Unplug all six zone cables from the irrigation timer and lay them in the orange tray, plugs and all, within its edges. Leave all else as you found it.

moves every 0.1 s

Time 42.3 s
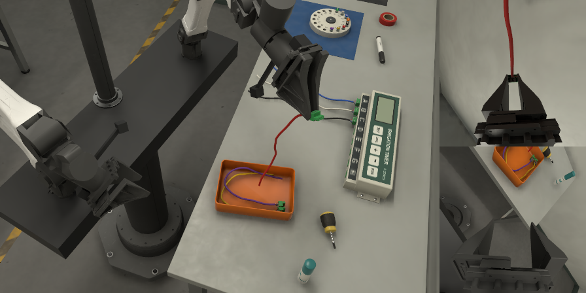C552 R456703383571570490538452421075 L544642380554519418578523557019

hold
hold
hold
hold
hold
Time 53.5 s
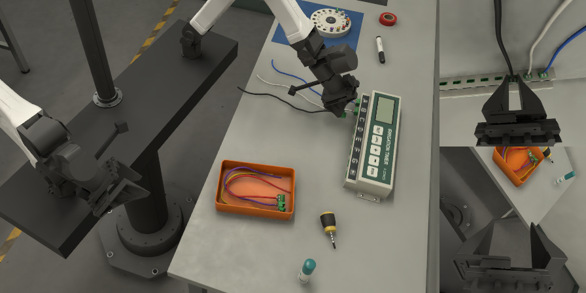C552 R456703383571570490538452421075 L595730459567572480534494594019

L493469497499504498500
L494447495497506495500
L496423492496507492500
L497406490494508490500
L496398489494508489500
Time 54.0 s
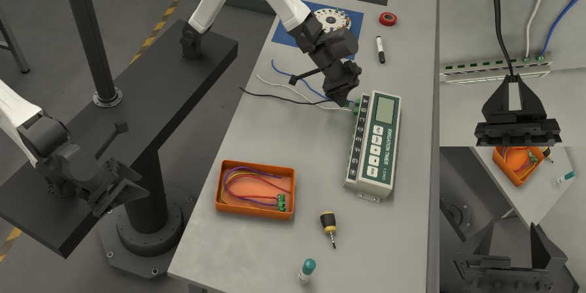C552 R456703383571570490538452421075 L594715458570567476537495593019

L494396487493509489500
L492395485493510489500
L487396483493510489500
L483398481493511490500
L479399478493512490500
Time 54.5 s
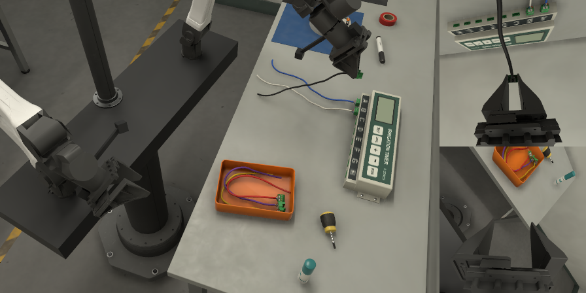C552 R456703383571570490538452421075 L593683454576555465543498590019

L475401474492513491500
L471405468491514491500
L467412461490515492500
L466429449489516495500
L465448439489516497500
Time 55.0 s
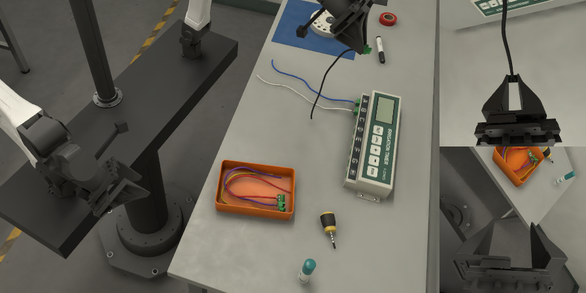C552 R456703383571570490538452421075 L587656444576543451553501585019

L464456431488514497500
L463461424486512496500
L462469420486510497500
L460477419486509498500
L459481419485507498500
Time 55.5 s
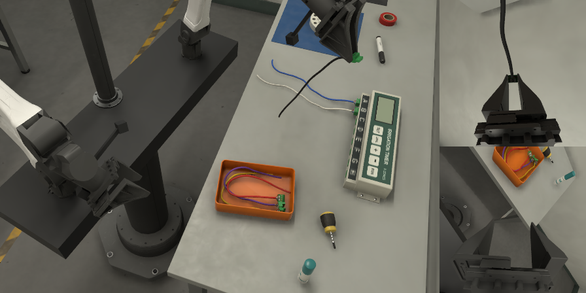C552 R456703383571570490538452421075 L571643419567532433568510573019

L459482421485505498500
L460484424485504498500
L461486427486504498500
L465488433487503499500
L468489440488503499500
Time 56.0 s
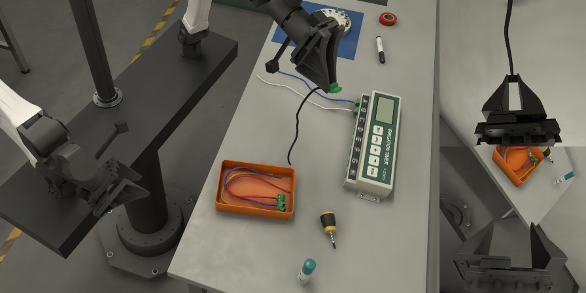C552 R456703383571570490538452421075 L555641395560524424575517564019

L473490447489502499500
L476491453490501499500
L481492461491501500500
L485492467
L490494475493500500500
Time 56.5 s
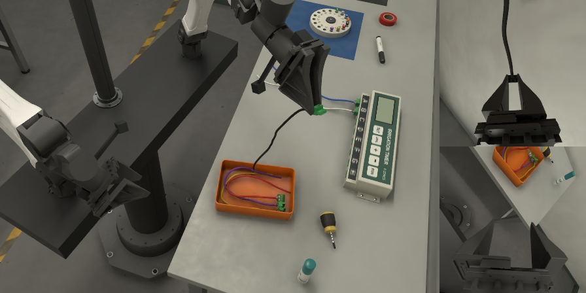C552 R456703383571570490538452421075 L546641383557520420577521560019

L494495481
L497495486
L499495490496499499500
hold
hold
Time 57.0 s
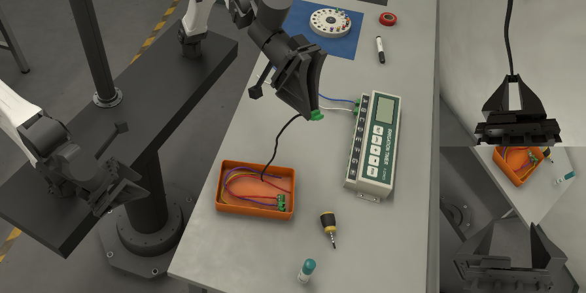C552 R456703383571570490538452421075 L544641379556519420577523559019

hold
hold
hold
hold
hold
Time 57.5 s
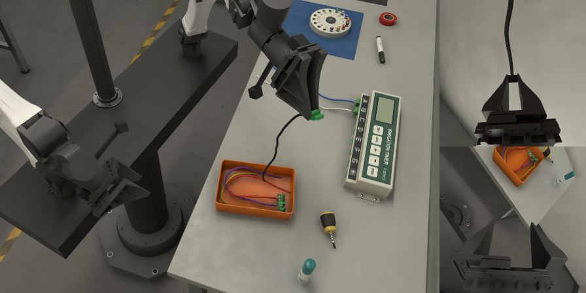C552 R456703383571570490538452421075 L544641379557518420577523559019

hold
hold
hold
hold
hold
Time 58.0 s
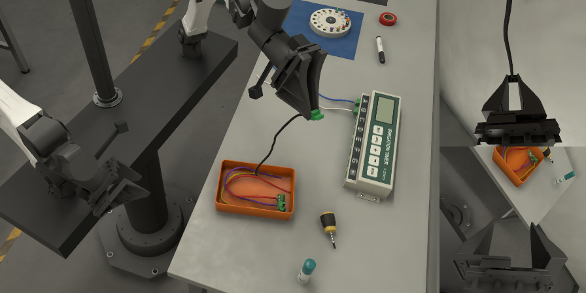C552 R456703383571570490538452421075 L544641379557518420577523559019

hold
hold
hold
hold
hold
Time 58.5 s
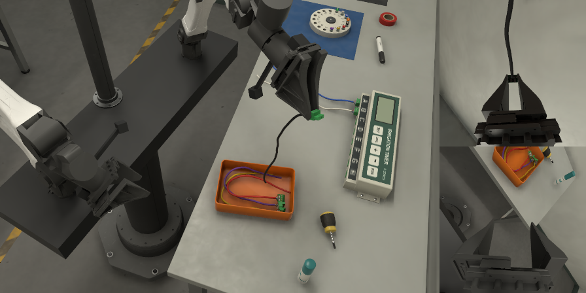C552 R456703383571570490538452421075 L544641379557518420577523559019

hold
hold
hold
hold
hold
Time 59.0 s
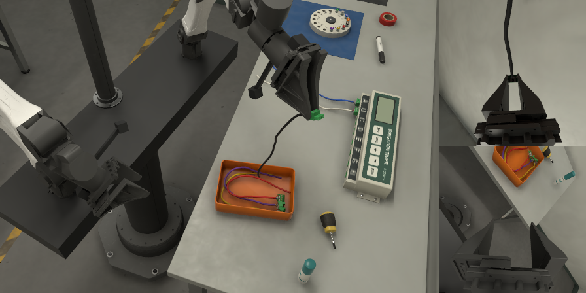C552 R456703383571570490538452421075 L544641379557518420577523559019

hold
hold
hold
hold
L510503496499501500500
L521512498501503501500
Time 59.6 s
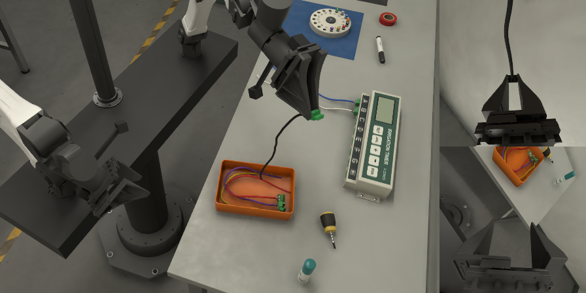C552 R456703383571570490538452421075 L544641379557518420577523559019

L537526503504502504500
L547540507506500508500
L543545511504493511500
L527546512502487513500
L504550507500483515500
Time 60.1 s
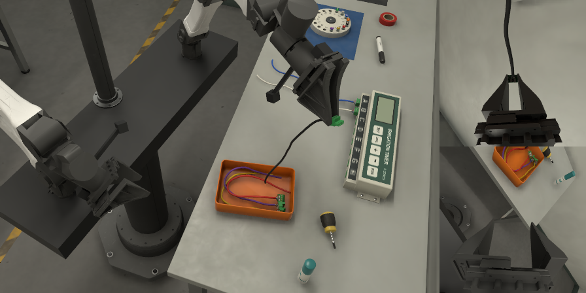C552 R456703383571570490538452421075 L557649382558524422574525563019

L490558503499480516500
L484568499500479515500
L483571497501479514500
L484574498500477513500
L486580500500476513500
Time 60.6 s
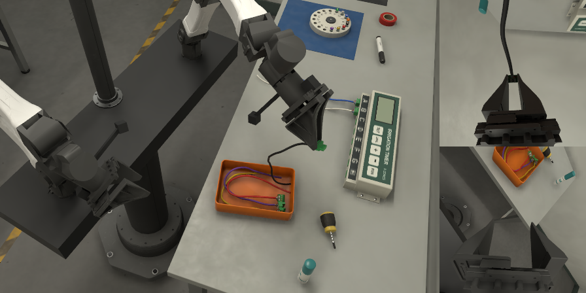C552 R456703383571570490538452421075 L552669383564538433559531575019

L485591504502475515500
L482601510505476517500
L480604515508478518500
L479599520509480519500
L483593525510483520500
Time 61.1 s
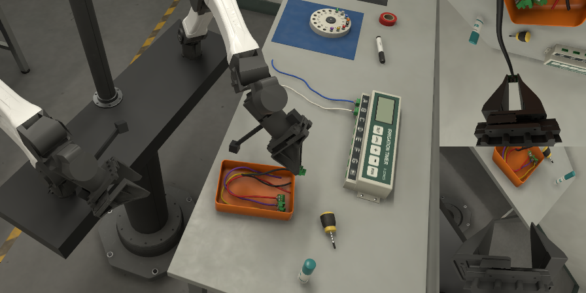C552 R456703383571570490538452421075 L545698384570552451535535587019

L487589530511485521500
L490584533512487521500
L490579534512490521500
L491572533511492520500
L493565532510493518500
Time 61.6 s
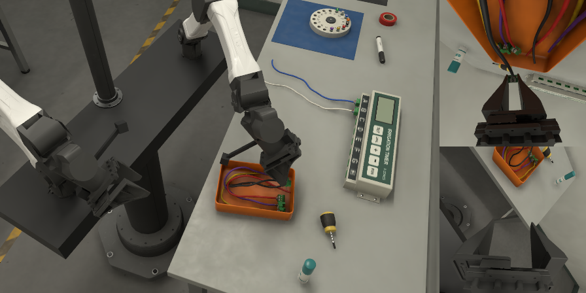C552 R456703383571570490538452421075 L542720391564569465518531593019

L493556528509494515500
L493549523508496513500
L493540517507497510500
L494533514
L495527512
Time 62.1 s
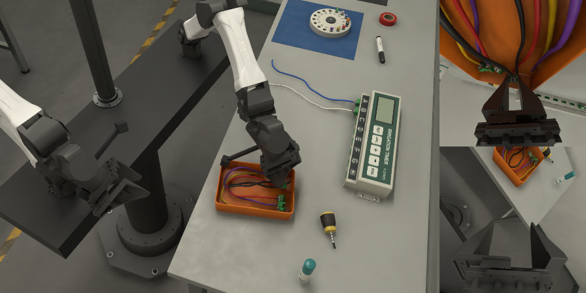C552 R456703383571570490538452421075 L542730396558577472511527596019

L496522510504498505500
hold
hold
L497518510504499504516
hold
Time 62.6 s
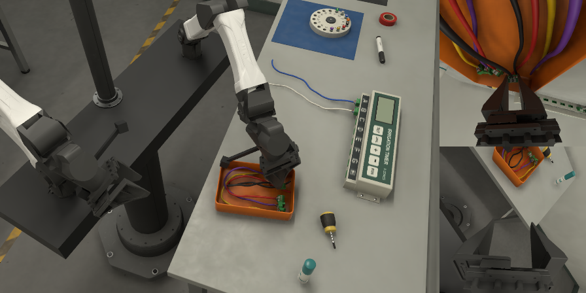C552 R456703383571570490538452421075 L541732397557578473509527596020

L498517509
hold
L498513508503500502500
L500493505502502496500
L502468503500504489500
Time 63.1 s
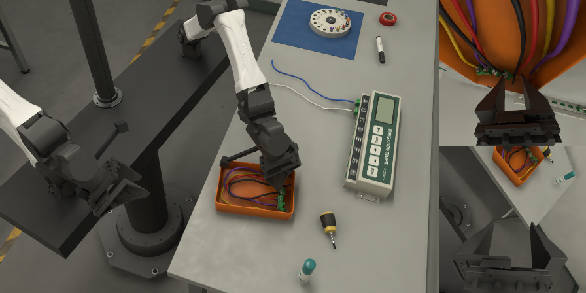C552 R456703383571570490538452421075 L541732397556578473509527596035

L504444506499507482500
L508421511498510476500
L519409522497511473500
L530410533496511472500
L539427546498511475500
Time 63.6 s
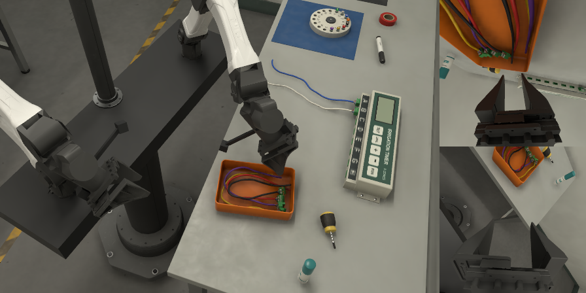C552 R456703383571570490538452421075 L542716402566568467522525594035

L544451558502510480500
L550473567505508484500
L551487569507507487500
L549494566506508489500
L547497563506508490500
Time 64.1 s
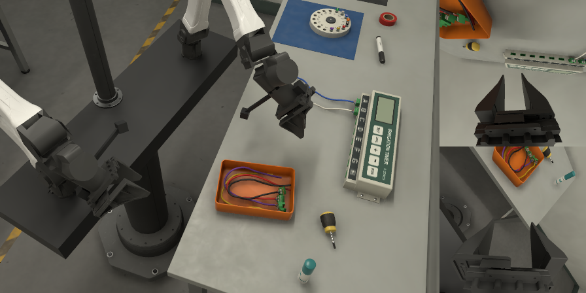C552 R456703383571570490538452421075 L558706424575558467529516594035

L549498560505508490500
L550501560505508491500
L549510560506507492500
L547518559507507494500
L548521559508507495500
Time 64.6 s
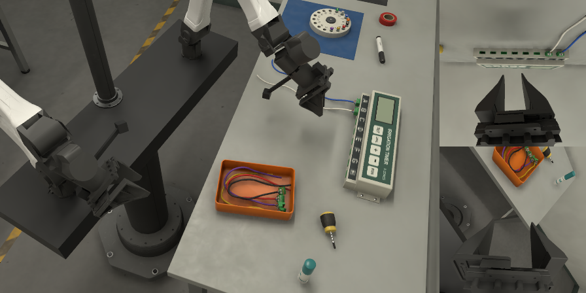C552 R456703383571570490538452421075 L574710444577556470531508595035

L552521558508507495500
L559521553507506495500
L562524546506505495500
L558529531504504498500
L552529513502503499500
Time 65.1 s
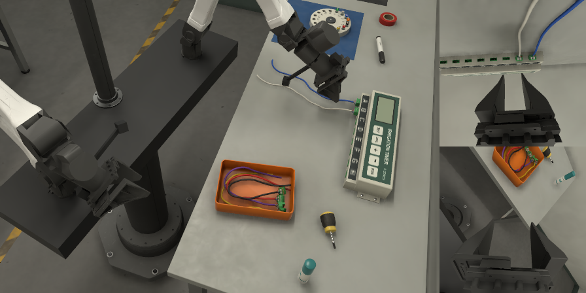C552 R456703383571570490538452421075 L592718465579556474532499595035

L541530500502503502500
L529535494503503506500
L520536493503503509500
L515535494503502510500
L512531496503502510500
